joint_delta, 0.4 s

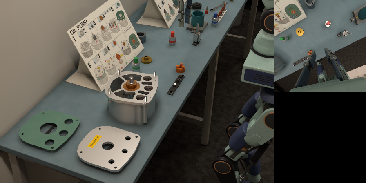R joints -2 15 -18 115 7 51 -4, 434 -92 205, 0 1 -100, -25 -97 -1, 38. Torso joints 387. Base. Camera -124 1621 1101, 34 -73 -59, -91 -42 -1

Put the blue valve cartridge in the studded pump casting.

R581545429458540508444500 B500500500
